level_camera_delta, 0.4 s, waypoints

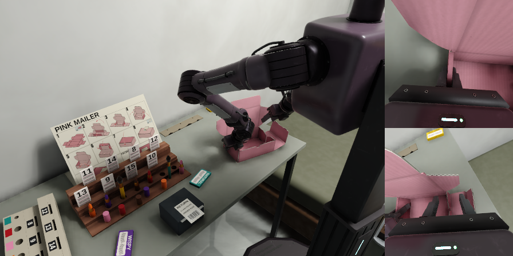R 362 698 1129, -35 80 48, 90 15 40, 51. L 163 798 1040, -22 84 50, 91 0 42, 9. Base. Camera 1606, -1 55 84, 100 1 0

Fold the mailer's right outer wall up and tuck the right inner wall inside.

R544489517489500524500 L499502502501499501499 B500500500
